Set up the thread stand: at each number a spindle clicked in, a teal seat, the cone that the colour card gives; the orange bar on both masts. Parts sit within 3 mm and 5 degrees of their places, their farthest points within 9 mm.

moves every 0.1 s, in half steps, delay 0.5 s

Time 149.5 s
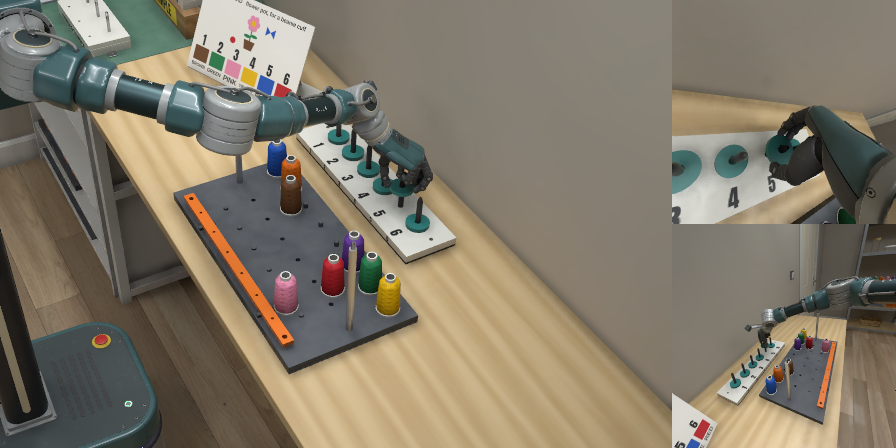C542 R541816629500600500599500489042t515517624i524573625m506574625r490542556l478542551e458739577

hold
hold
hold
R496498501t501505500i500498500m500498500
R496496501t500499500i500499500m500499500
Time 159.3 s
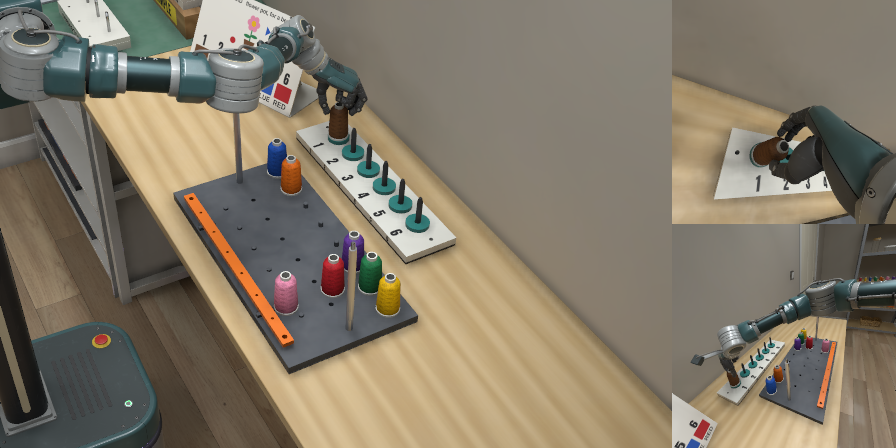C542 R508807686500600500599500515040t516518624i524574626m506574625r490543556l478542551e458737604

R512492399498510501500r500500502
R512494399500510500500r500500502e483490422
R511496397500510500500r500500502l500500501e480490425
R511496397500510500500r500500502l500500501e477492428
R509498397500510500500e473498431
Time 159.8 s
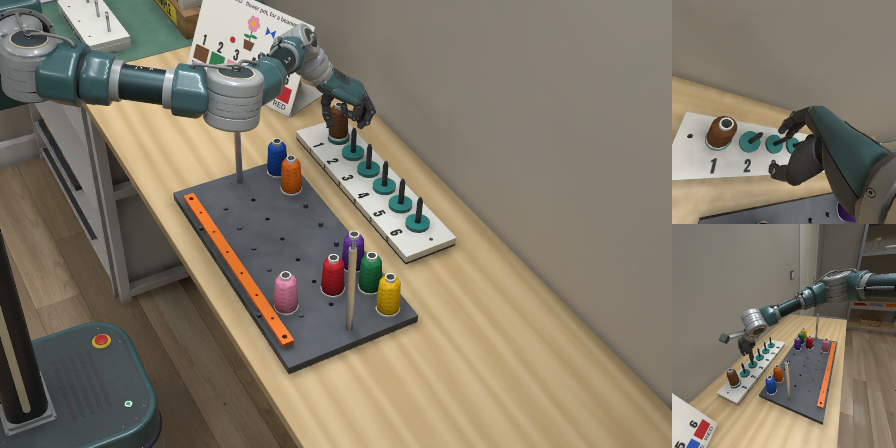C542 R511800661500600500600500509049t515515624i524579626m506579625r490540562l478540556e459732582

R512496399500510500500e469494432
R512498399500510500500l501499501e469492438
R512498399498512501500
R510500399498510501500
R511502397500510500500
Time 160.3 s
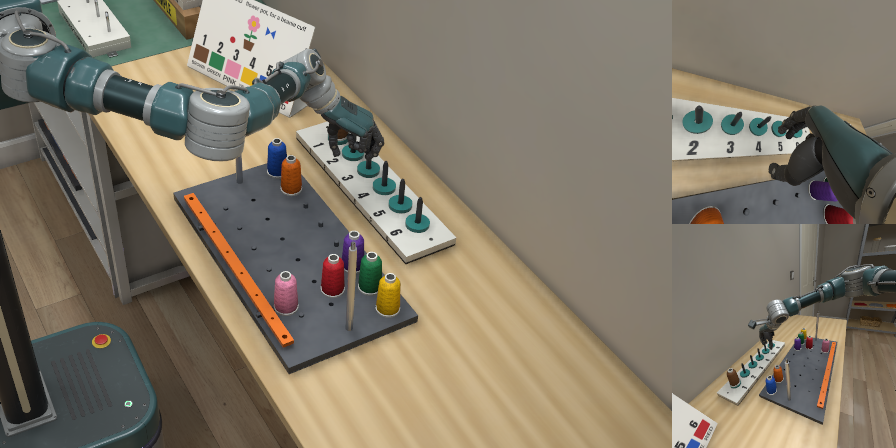C542 R515799633500600500600500499049t515515624i524579626m506579625r490540565l478540559e454730560

R511502397500510500500
R512502399500508500500
R511506403500508500500
R510510407500508500500
R506514429
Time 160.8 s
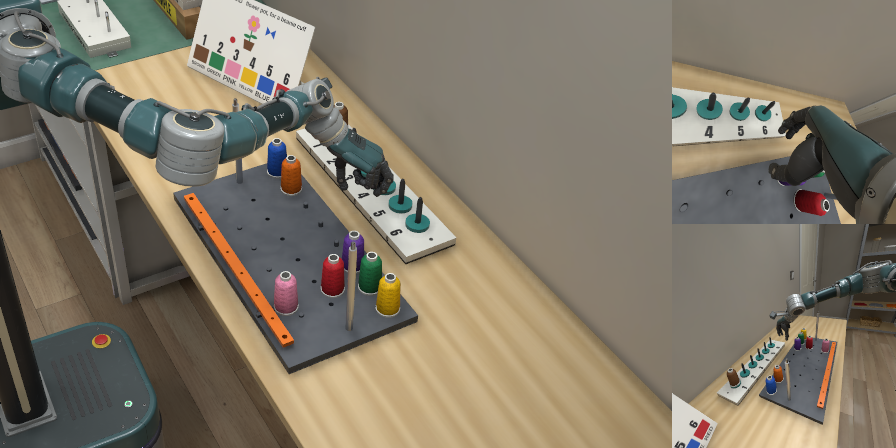C542 R519798605500600500599500490049t515515624i524579626m506579625r490540566l479539560e445728543

R503516453499502498500
R500510479
R498502494
hold
hold
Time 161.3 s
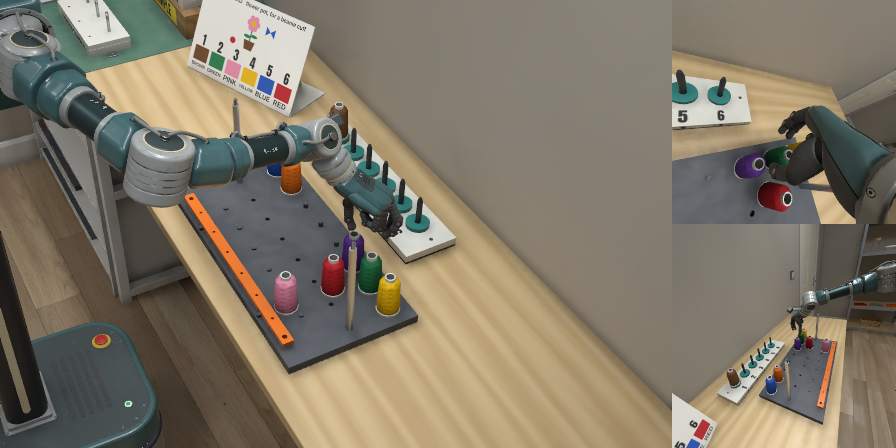C542 R522800578499600500598501482049t515515624i524579626m506579625r490540566l479539560e436728531

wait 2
R499520496
R498542494e512504511
R498552494
R498546501
R496528501
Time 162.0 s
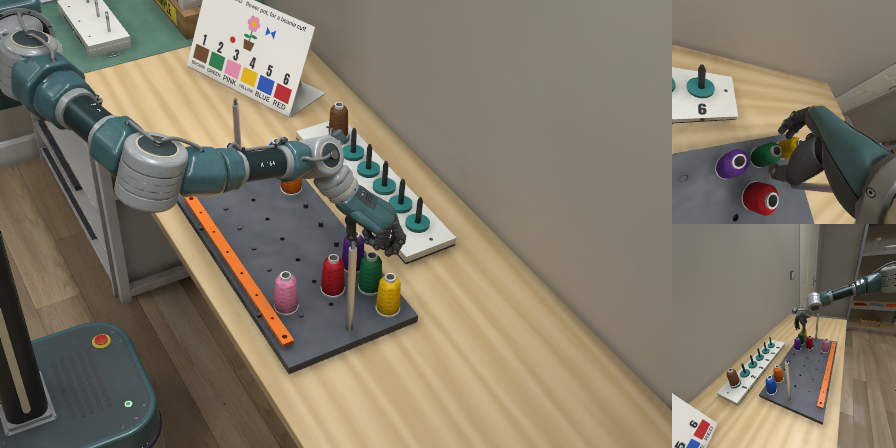C542 R523803571500600500598500481049t515515624i524579626m506579625r490540566l479539560e434728529

R496508501
hold
hold
hold
hold
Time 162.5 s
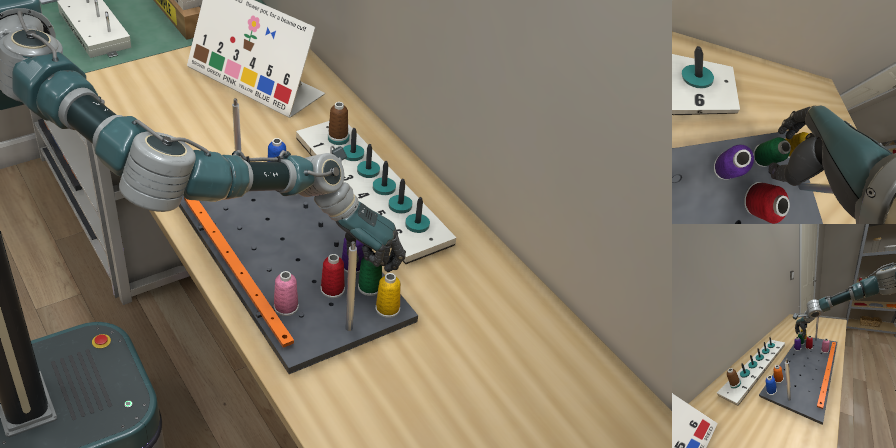C542 R524813570500600500598500481049t515515624i524579626m506579625r490540566l479539560e436730531

Rt500503500i499497500m500497500
Rt500505500i499495500m500495500
Rt500505500i500494500m500495500
Rt500504500i500494500m500495500
Rt500504500i500494500m500495500
Rt500504500i500494500m500495500
Rt501500500i500498500m500499500
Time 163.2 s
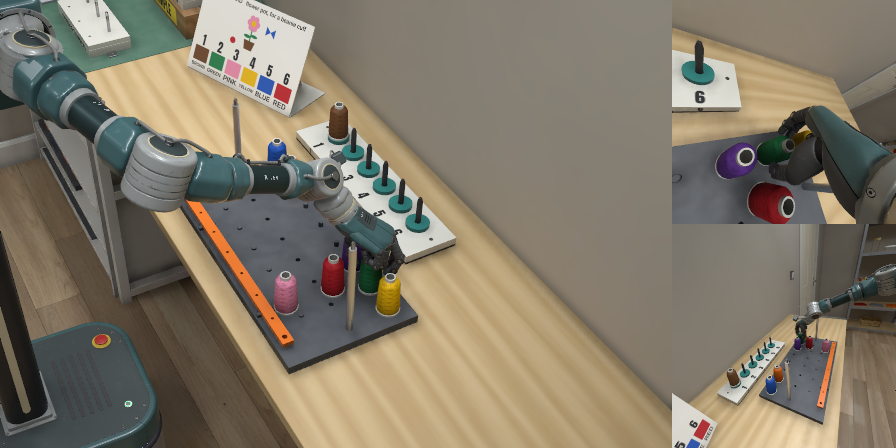C542 R523814570500600500598500481046t515516624i524578626m506577625r490540566l479539560e436731532

Rt501505499i500497499m500499499r500500499l500500499
Rt501510498i499496498m500497498r500500497l500500498
Rt501513497i499494498m500495498l501500497
R498496501t501512498r500500497
R498482501i499493499m500495499r500500497l501501497
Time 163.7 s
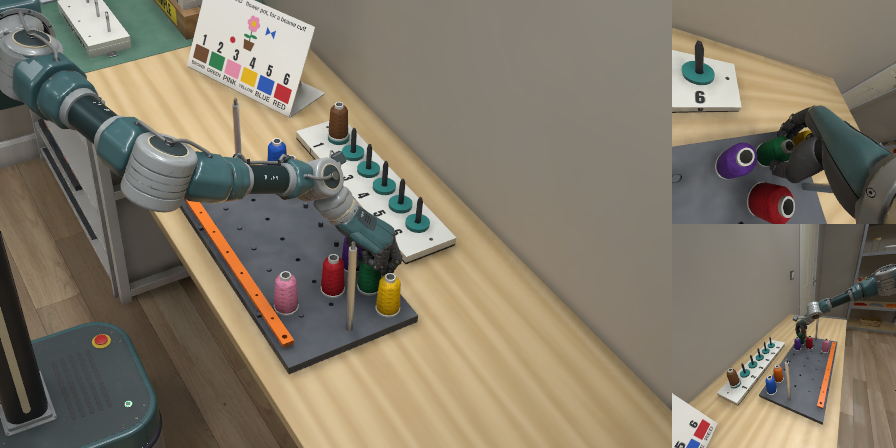C542 R523814570500600500598500481036t515520625i524570626m506571626r490540566l479539560e436730532

R498462501r500500497
R496436501r500500497l500500498
R497416505r500500497l500500498
R496408522
R495410545498496501500r500501497l500501498
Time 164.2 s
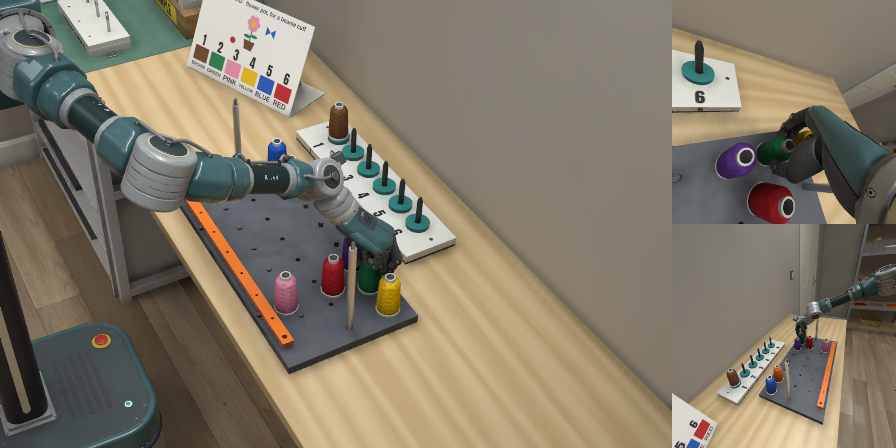C542 R523814570500600500598500481034t515521624i524571625m506570625r490540563l479539557e436730532

R492430573498494501500
R490452595500492500500e532490532
R489470605500490500500t500511498r499501499l500501499e539490541
R490480607500490500500
R489490610500490500500
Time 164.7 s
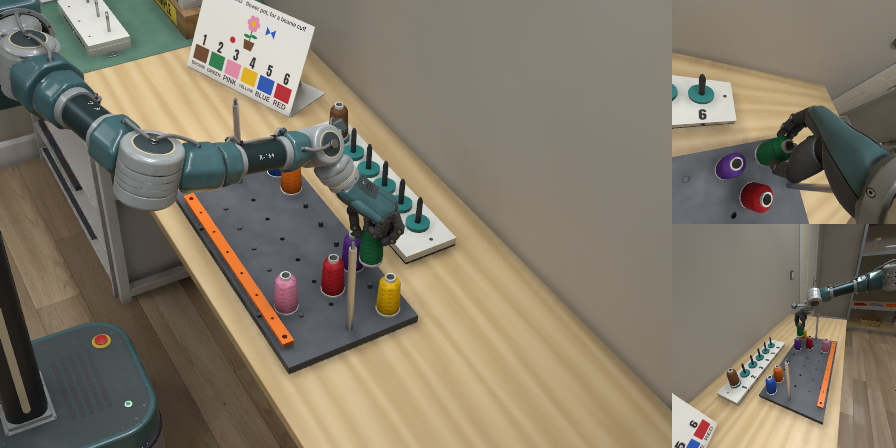C542 R523795573500600500598500481034t515521624i524570625m506570625r491540559l479540553e433727528

R489492610500488500500r500501499l500501499
R488496608500488500500
R490500607500488500500e538500564
R488502608500488500500e538500572
R489502610502488499500e534498573
